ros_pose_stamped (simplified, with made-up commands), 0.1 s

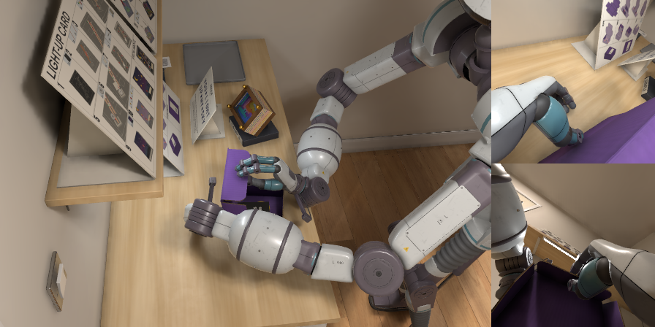R 698 31 1009, 100 4 2, -2 0 100, 2, tips 22 52 151, 30 75 153, 7 75 156. L 776 40 856, -58 -46 -67, -81 38 44, 52, tips 22 -22 154, 29 -94 154, 6 -94 155. Base. Camera 775 1030 2063, -6 -70 -71, -100 8 1
right_pose: {position: {x: 0.6982, y: 0.0311, z: 1.0089}, orientation: {x: 0.484, y: 0.503, z: 0.514, w: 0.498}}
right_gripper: {position: 0.0025}
right_thumb: {thumb_x: 0.0224, thumb_y: 0.0519, thumb_z: 0.1510}
right_index: {index_x: 0.0297, index_y: 0.0746, index_z: 0.1525}
right_middle: {middle_x: 0.0069, middle_y: 0.0750, middle_z: 0.1565}
left_pose: {position: {x: 0.7755, y: 0.0401, z: 0.8560}, orientation: {x: 0.556, y: -0.726, z: 0.010, w: 0.405}}
left_gripper: {position: 0.0519}
left_thumb: {thumb_x: 0.0215, thumb_y: -0.0218, thumb_z: 0.1537}
left_index: {index_x: 0.0294, index_y: -0.0942, index_z: 0.1545}
left_middle: {middle_x: 0.0056, middle_y: -0.0940, middle_z: 0.1547}
base: {forward: 0.0000, left: 0.0000, turn_left: 0.000}

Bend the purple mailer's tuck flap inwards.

right_pose: {position: {x: 0.7002, y: 0.0305, z: 1.0071}, orientation: {x: 0.487, y: 0.504, z: 0.513, w: 0.496}}
right_gripper: {position: 0.0237}
right_thumb: {thumb_x: 0.0214, thumb_y: 0.0369, thumb_z: 0.1520}
right_index: {index_x: 0.0297, index_y: 0.0896, index_z: 0.1535}
right_middle: {middle_x: 0.0069, middle_y: 0.0860, middle_z: 0.1545}
left_pose: {position: {x: 0.7757, y: 0.0402, z: 0.8555}, orientation: {x: 0.556, y: -0.726, z: 0.010, w: 0.405}}
left_gripper: {position: 0.0525}
left_index: {index_x: 0.0294, index_y: -0.0944, index_z: 0.1545}
left_middle: {middle_x: 0.0054, middle_y: -0.0945, middle_z: 0.1550}
base: {forward: 0.0000, left: -0.0001, turn_left: 0.000}
